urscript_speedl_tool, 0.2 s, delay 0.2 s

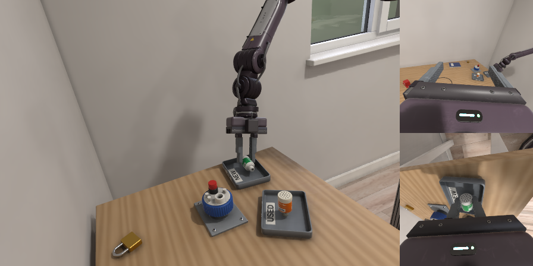R 78 401 649, -14 89 -42, 94 26 23, 29. L 536 45 171, -98 7 20, 19 -8 98, 110. Camera 437, -6 42 91, 99 15 0

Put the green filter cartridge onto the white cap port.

speedl(in_tool([-0.078, -0.076, -0.073, 0.30, 0.10, -0.78]), a=5) # right
rq_move(255) # right
speedl(in_tool([0.000, 0.000, 0.000, 0.00, 0.00, 0.00]), a=5) # left
rq_move(0) # left
